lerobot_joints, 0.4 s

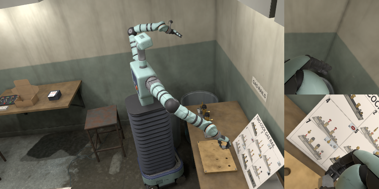R joints 5 97 -47 79 92 -15 28, 339 -673 86, 0 -1 -100, 90 -44 0, 19, tips 12 22 104, 18 54 105, 3 54 105. L joints 8 145 25 111 -82 65 -59, 426 236 598, 65 -54 -53, -41 -84 36, 81, tips 13 10 103, 18 -89 104, 3 -89 105. Torso joints 377. Base. Camera -292 -1665 1287, 12 84 -53, 96 -24 -16
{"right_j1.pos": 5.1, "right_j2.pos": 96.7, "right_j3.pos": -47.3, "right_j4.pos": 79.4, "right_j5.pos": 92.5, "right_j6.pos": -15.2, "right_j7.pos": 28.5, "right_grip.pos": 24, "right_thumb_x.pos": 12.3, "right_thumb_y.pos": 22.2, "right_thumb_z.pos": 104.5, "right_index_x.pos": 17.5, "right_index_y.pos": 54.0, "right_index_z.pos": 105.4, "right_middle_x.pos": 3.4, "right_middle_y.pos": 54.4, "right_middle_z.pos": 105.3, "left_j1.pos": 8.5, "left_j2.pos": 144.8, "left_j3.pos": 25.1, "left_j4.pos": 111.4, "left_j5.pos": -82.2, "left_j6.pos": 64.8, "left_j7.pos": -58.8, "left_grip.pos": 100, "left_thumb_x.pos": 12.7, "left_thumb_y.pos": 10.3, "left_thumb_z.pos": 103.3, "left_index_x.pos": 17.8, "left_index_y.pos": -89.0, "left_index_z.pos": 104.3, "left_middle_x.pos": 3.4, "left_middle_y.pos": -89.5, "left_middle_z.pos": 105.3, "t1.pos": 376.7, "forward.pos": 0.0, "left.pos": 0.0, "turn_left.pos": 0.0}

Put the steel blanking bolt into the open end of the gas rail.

{"right_j1.pos": 3.3, "right_j2.pos": 101.5, "right_j3.pos": -45.2, "right_j4.pos": 95.9, "right_j5.pos": 79.2, "right_j6.pos": -12.2, "right_j7.pos": 32.5, "right_grip.pos": 6, "right_thumb_x.pos": 14.4, "right_thumb_y.pos": 43.9, "right_thumb_z.pos": 97.0, "right_index_x.pos": 16.9, "right_index_y.pos": 39.2, "right_index_z.pos": 100.3, "right_middle_x.pos": 3.7, "right_middle_y.pos": 47.1, "right_middle_z.pos": 102.5, "left_j1.pos": 8.5, "left_j2.pos": 144.9, "left_j3.pos": 25.1, "left_j4.pos": 111.4, "left_j5.pos": -82.2, "left_j6.pos": 64.8, "left_j7.pos": -58.7, "left_grip.pos": 100, "left_thumb_x.pos": 12.7, "left_thumb_y.pos": 10.2, "left_thumb_z.pos": 103.3, "left_index_x.pos": 17.8, "left_index_y.pos": -89.0, "left_index_z.pos": 104.3, "left_middle_x.pos": 3.4, "left_middle_y.pos": -89.4, "left_middle_z.pos": 105.3, "t1.pos": 376.7, "forward.pos": 0.0, "left.pos": 0.0, "turn_left.pos": 0.0}
